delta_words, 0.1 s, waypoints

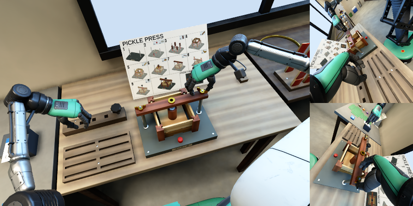R 121 602 482, 0 100 1, -100 0 -6, 45, tips 10 16 124, 23 76 125, 6 77 126, -10 40 66, -21 39 60. L -336 599 350, 0 100 0, -98 0 -22, 19, tips 15 -30 125, 24 -64 125, 7 -64 125, -9 -40 66, -22 -39 59. Base. Camera 796, -8 81 58, 100 10 0

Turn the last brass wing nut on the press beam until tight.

R left 7 near 9 ccw 2 open 3t503498501i500501500m500500500r500500498l500500499 L right 0 tipaway 0 close 1t500500499i500500500m500500500r500500499l500500500 B500500500
